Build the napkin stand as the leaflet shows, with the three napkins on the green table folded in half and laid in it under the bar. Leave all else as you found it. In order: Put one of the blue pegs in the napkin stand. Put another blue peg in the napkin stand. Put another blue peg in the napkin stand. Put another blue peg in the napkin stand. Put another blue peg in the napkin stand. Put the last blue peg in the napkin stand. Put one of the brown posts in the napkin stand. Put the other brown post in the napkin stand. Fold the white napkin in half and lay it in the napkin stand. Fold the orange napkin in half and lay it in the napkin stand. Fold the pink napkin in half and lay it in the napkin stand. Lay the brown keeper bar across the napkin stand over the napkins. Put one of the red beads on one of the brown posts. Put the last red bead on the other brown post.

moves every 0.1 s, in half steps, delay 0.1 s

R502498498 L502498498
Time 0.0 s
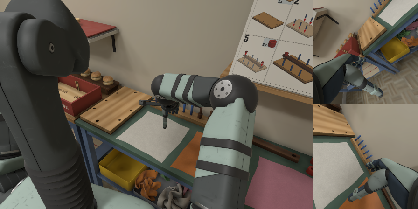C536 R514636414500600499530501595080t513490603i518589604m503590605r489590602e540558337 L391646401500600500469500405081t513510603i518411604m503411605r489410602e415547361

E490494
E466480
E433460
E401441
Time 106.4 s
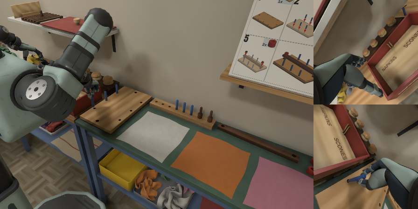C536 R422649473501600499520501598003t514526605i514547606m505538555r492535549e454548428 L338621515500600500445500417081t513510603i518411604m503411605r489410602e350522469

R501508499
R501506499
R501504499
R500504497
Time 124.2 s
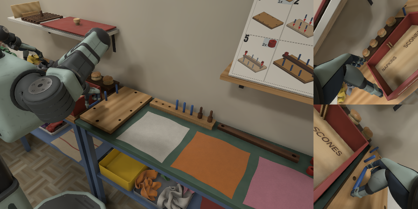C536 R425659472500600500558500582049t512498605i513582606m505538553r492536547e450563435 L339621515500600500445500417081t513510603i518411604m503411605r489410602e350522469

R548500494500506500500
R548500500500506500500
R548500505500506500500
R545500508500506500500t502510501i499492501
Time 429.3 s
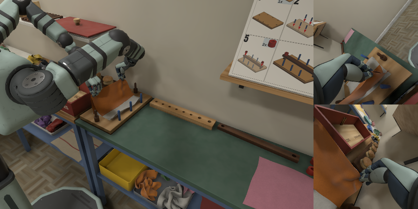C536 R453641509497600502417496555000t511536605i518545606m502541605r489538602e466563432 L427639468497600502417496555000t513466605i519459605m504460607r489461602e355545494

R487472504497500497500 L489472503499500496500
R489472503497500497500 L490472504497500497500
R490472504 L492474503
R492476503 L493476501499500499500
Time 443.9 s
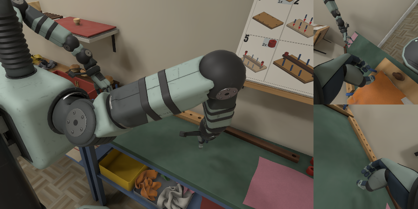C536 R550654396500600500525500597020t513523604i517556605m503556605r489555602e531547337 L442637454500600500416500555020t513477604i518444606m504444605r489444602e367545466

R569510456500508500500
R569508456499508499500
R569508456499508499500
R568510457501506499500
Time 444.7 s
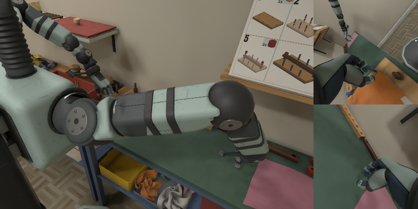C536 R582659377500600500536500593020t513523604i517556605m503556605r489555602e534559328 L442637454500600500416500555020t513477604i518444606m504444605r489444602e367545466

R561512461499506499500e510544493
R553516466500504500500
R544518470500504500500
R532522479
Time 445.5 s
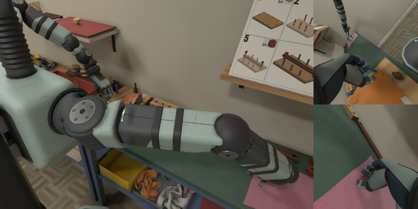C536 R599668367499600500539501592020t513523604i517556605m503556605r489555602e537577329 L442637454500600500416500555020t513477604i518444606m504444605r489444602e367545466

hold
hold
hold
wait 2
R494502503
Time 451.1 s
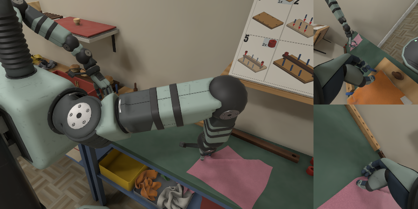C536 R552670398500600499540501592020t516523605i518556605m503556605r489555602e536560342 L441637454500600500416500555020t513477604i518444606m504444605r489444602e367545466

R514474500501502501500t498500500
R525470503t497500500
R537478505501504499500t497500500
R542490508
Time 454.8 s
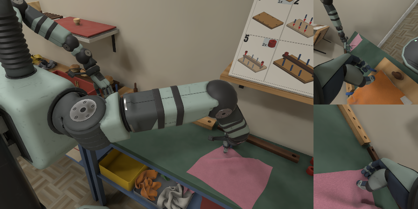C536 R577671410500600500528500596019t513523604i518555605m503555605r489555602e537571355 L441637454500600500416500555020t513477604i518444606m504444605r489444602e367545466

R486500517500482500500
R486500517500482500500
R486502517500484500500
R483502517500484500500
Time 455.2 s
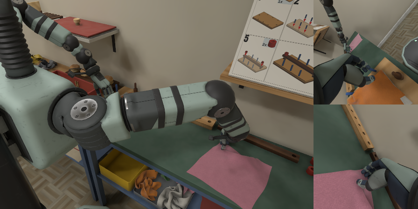C536 R575671414500600500516500599018t514524604i518555605m503556605r489555602e537572358 L441637454500600500416500555020t513477604i518444606m504444605r489444602e367545466

R478500520500486500500t500502499
R473502521500490500500t500501500
R470502521500492500500i500502500
R470500519t499498501
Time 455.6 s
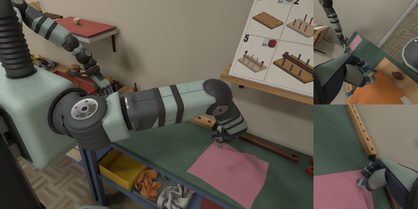C536 R571671418500600500507500600017t513524604i517554605m503555605r489555602e536572361 L441637454500600500416500555020t513477604i518444606m504444605r489444602e367545466

R473500516500496500500i500503501
R479502513i500501500
R483502509t503501500i500499500
R487502504
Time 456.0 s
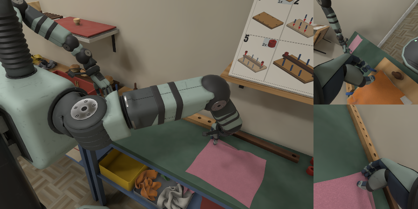C536 R567671422500600500505500600022t509521605i517556605m503556605r489555602e535571363 L441637454500600500416500555020t513477604i518444606m504444605r489444602e367545466

Rt505503499
Rt506503499
hold
Rt504503500
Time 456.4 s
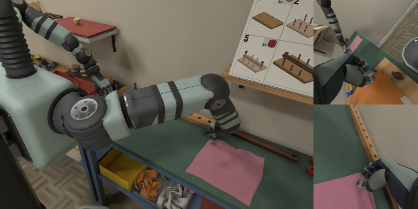C536 R566671422500600500504500600020t513523604i517555605m503556605r489555602e535571363 L441637454500600500416500555020t513477604i518444606m504444605r489444602e367545466

hold
R499498499
R497492497500498500500t501501500
R497484497
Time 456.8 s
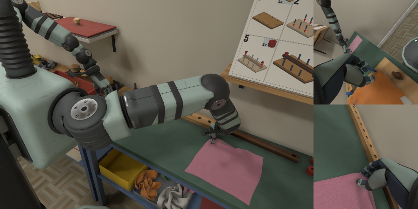C536 R566671422500600500504500600018t515525604i517555605m503556605r489555602e535570363 L441637454500600500416500555020t513477604i518444606m504444605r489444602e367545466

R496474490500494500500t498499500
R493468479500490500500t498498500
R490474470500486500500t498498500
R486488463500486500500
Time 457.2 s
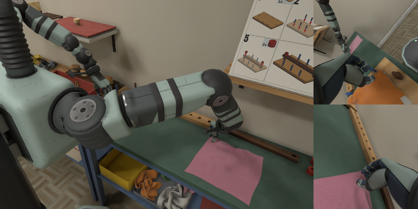C536 R565666418500600500497500600019t514523604i517555605m503556605r489555602e535565359 L441637454500600500416500555020t513477604i518444606m504444605r489444602e367545466

R484496459500484500500
R483498458500484500500
R483496458500484500500
R483496458500484500500
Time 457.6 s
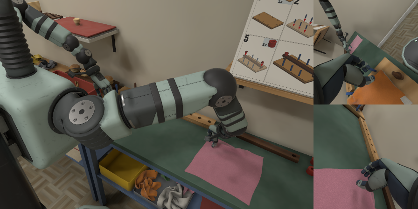C536 R562665409500600500485500599020t513523604i517555605m503556605r489555602e536563354 L441637454500600500416500555020t513477604i518444606m504444605r489444602e367545466

R483498458500484500500
R484498459500486500500
R484502462500488500500
R487510465500490500500
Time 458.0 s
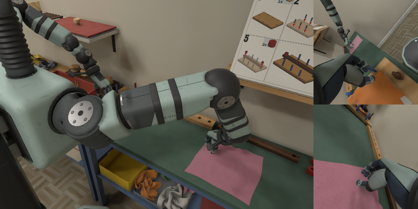C536 R558665400500600500474500597020t513523604i517555605m503556605r489555602e536561350 L441637454500600500416500555020t513477604i518444606m504444605r489444602e367545466

R488514472500494500500
R493516482
R497510492
hold
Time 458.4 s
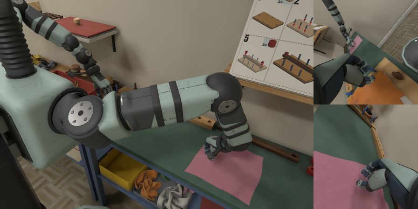C536 R557668396500600500472500596020t513523604i517555605m503556605r489555602e536563349 L441637454500600500416500555020t513477604i518444606m504444605r489444602e367545466

R497498500
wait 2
R499500501
R500506503
R501510504
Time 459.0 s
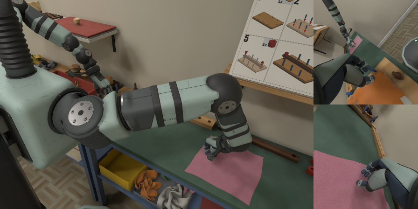C536 R557669397500600500472500596020t513523604i517555605m503556605r489555602e537564349 L441637454500600500416500555020t513477604i518444606m504444605r489444602e367545466

R500510506
R500506503
hold
hold
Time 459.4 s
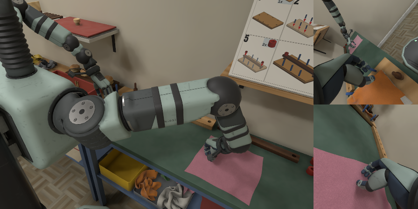C536 R558671397500600500472500596020t513523604i517555605m503556605r489555602e537566350 L441637454500600500416500555020t513477604i518444606m504444605r489444602e367545466

R496498499
R496500499
R499502499
R499502499
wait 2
R499502499499500501500t499501500
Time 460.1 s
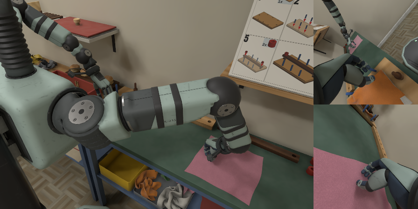C536 R558671397500600501472500596020t513523604i517555605m503556605r489555602e537566350 L441637454500600500416500555020t513477604i518444606m504444605r489444602e367545466

hold
hold
R497502500
R493502501
R490502504
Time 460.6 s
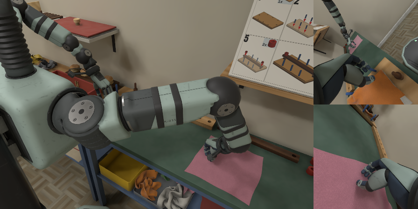C536 R558671398500600500472500596020t513522604i517555605m503556605r489555602e537566351 L441637454500600500416500555020t513477604i518444606m504444605r489444602e367545466

R484502507
R479502510
R475502514t502505500
R469500517t503506500
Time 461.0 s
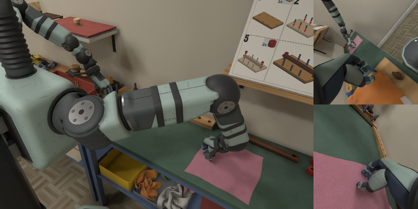C536 R555671399500600500472500596023t509519605i517555605m503556605r489555602e536565352 L442637454500600500416500555020t513477604i518444606m504444605r489444602e367545466

R463500520t505508500
R462500521
R461500523t505506499
R461500523t505505499
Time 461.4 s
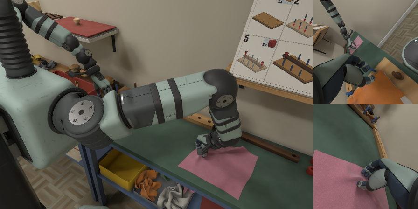C536 R548671404500600500472500596020t511523605i517555605m503556605r489555602e535562356 L441637454500600500416500555020t513477604i518444606m504444605r489444602e367545466

R461500523
R462500521t504503499
R462500521
R462500521t502501499
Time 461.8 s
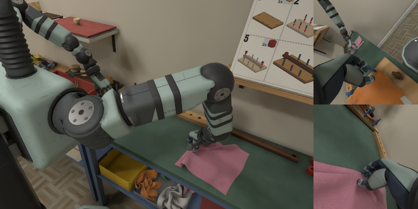C536 R540671409500600500472500596017t514526604i517555605m503556605r489555602e534561360 L441637454500600500416500555020t513477604i518444606m504444605r489444602e367545466

R462502521
R463500520t501500500
R463500520
R466502520t501501500
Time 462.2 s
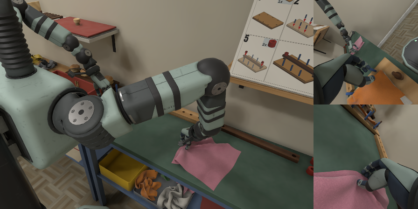C536 R533671414500600500472500596019t513524604i517555605m503556605r489555602e532560364 L441637454500600500416500555020t513477604i518444606m504444605r489444602e367545466

R469502517
R473502513
R476502513
R482500510t504505500
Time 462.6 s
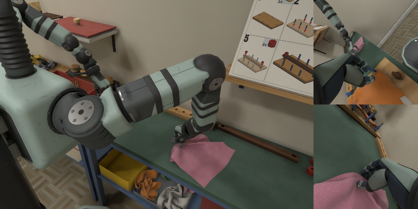C536 R527671417500600500472500596022t511521604i517555605m503556605r489555602e531559367 L441637454500600500416500555020t513477604i518444606m504444605r489444602e367545466

R484500507t504506500
R490500504
R493502501t503505499
Rt503505499
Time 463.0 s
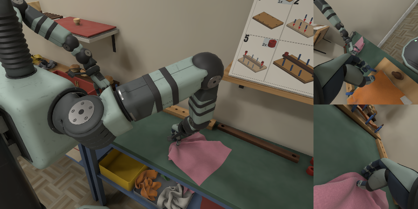C536 R525671419500600500472500596021t512522605i517555605m503556605r489555602e531559369 L441637454500600500416500555020t513477604i518444606m504444605r489444602e367545466

R497502500
hold
R497500500 L499500499t500502500i500498500m500498500r500498500
R499494501t504506499 L503500494t500506500i500494500m500495500r500494500
R500486500503498500500 L507500490500498500500t500509500i500491500m500492500r500491500
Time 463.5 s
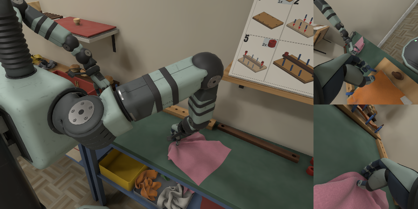C536 R524671419500600499472500596018t514524604i517555605m503556605r489555602e531559369 L442637454500600500416500555022t513478604i518443606m504443605r489443602e367545466

R501476499t500499500 L513500484500496500500t500511500i500489500m500490500r500490500
R503468500504496501500t497496500 L517502480500496500500t500511500i500489500m500489500r500489500
R507462504504494501500 L522502477500496500500t500512500i500489500m500488500r500489500
R514462508504494501500 L530504473500494500500t500512500i500489500m500488500r500489500
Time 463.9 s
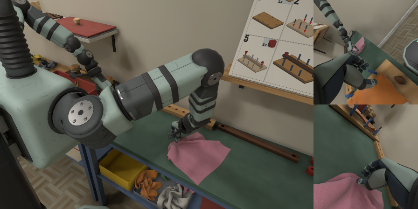C536 R525666419499600502469498595018t514525604i517555605m503556605r489555602e530555366 L445638450500600500415500553047t513490604i518430606m504431605r489430603e372544466

R526472514504494501500 L532506467500492500500t500512500i500489500m500489500r500489500
R533486518504492501500 L535506464500492500500t500511500i500491500m500489500r500489499
R537496520504492501500 L537504463500492500500t500511499i500490499m500489500r500489499
R538498521504492501500 L538506462500490500500i500493499
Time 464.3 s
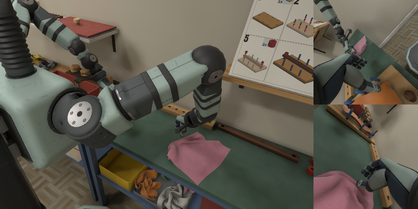C536 R531661423498600505464495593019t513523604i517555605m503556605r489555602e531555365 L453639443500600500412500548076t512505605i518417606m504416606r489416602e381545466

R538498521504492501500 L538506462501490499500
R538498521504494501500 L537506463501492499500
R538500521504494501500 L535508464500492500500
R537504520503492500500 L534512466500490500500
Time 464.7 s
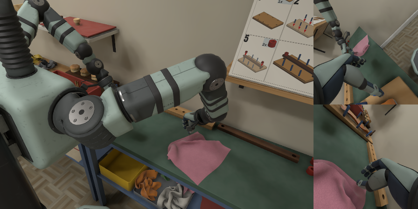C536 R540661428496600508459491591019t513523604i517555605m503556605r489555602e532562366 L462641435500600500409500542081t512510603i518413605m504411605r489411602e392545464

R530512518503494500500 L532516467500490500500
R524520515 L534516469500490500500e548520494
R517524511 L532518467499488499500e547522493
R510522507 L529520467501488499500e549518487
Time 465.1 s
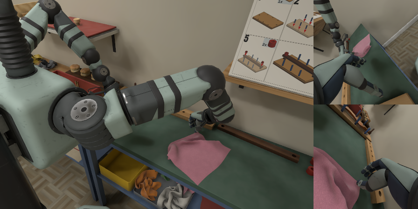C536 R547665432495599509456490589019t513523604i517555605m503556605r489555602e533571369 L470644428499600500406499534081t512510603i518413605m504411605r489411602e403548462

R503516503 L529520467501488499500
R501510501 L531520469500488500500
L531520469500488500500
R497500500 L531520469500488500500
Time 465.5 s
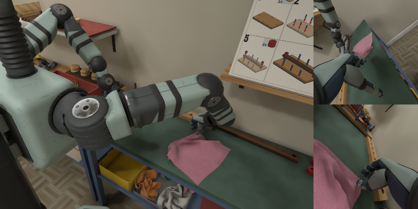C536 R548668433495599509456490589019t513523604i517555605m503556605r489555602e533574369 L477649421499600500403499525081t512510603i518413605m504411605r489411602e414552458

L531520469500490500500
L531520469501490499500
L531520469500488497500
L529522470500488500500
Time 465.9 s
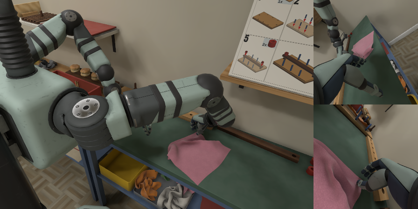C536 R548668433495599509456490589019t513523604i517555605m503556605r489555602e533574369 L485654414500600500401500517081t512510603i518413605m504411605r489411602e425556452

L529522470500488500500
L529522470501490499500
L530524473501490499500e532536476
L527528479500492500500e524546487
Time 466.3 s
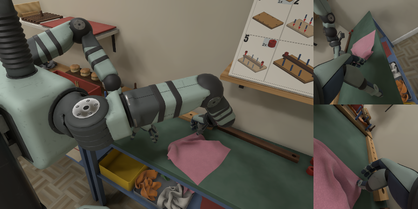C536 R548668433495599509456490589019t513523604i517555605m503556605r489555602e533574369 L492659407500600500400500508081t512510603i518413605m504411605r489411602e433562445

R497498500 L523528486500494500500e517556497
L520526489500496500500e510554501
L514524491500496500500e506544500
L510518493e506532497
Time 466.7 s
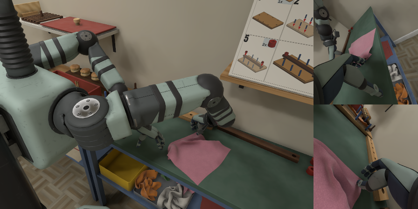C536 R548669433495599509456490589019t513523604i517555605m503556605r489555602e533574370 L498666404499600500400499504081t512510603i518413605m504411605r489411602e435573445

L507514496500498497500e501528501
L506510497e500524503
Le501514501
hold
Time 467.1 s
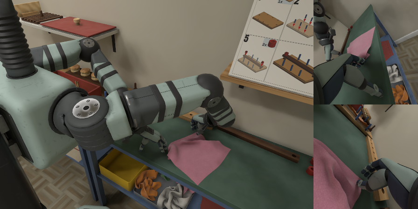C536 R548668433495599509456490589019t513523604i517555605m503556605r489555602e533574369 L500669404500600500400500502081t512510603i518413605m504411605r489411602e436578445

hold
hold
L501500499e501510501
R499500499 L504502499e500516503
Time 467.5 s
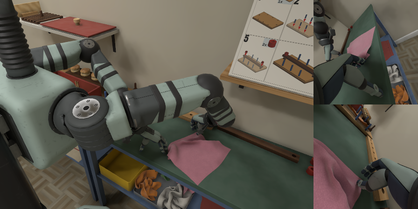C536 R548668433495599509456490589019t513523604i517555605m503556605r489555602e533574369 L500669403500600500400500503081t512510603i518413605m504411605r489411602e436578445

R497502500 L508502500e500520503
R496502499 L513502498e501520499
R497502497 L514500500e503514494
R497502497 L516498498
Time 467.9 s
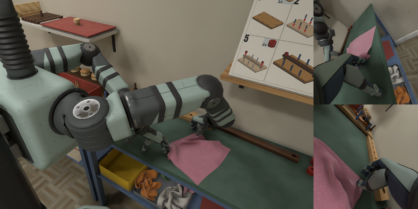C536 R548669433495599509456490589019t513523604i517555605m503556605r489555602e533575369 L503670403500600500400500502081t512510603i518413605m504411605r489411602e436582445

R496502499 L514498497
R497500500 L513498498e503512494
L508500500e497522503
R497500500 L504500501e497518503
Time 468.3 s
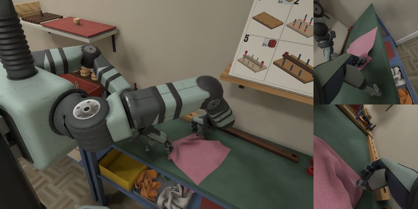C536 R548670433495599509456490589019t513523604i517555605m503556605r489555602e533575370 L506669403500600500400500503081t512510603i518413605m504411605r489411602e436584444

R496500499 Le499510501
hold
hold
hold
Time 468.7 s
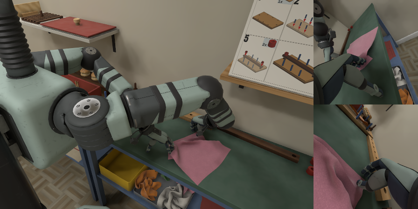C536 R548670433495599509456490589019t513523604i517555605m503556605r489555602e533576370 L507670403500600500400500503081t512510603i518413605m504411605r489411602e436585444

hold
R497500500 L497502500
R497502500 L497504500
R497502500
R497502500 L499502499
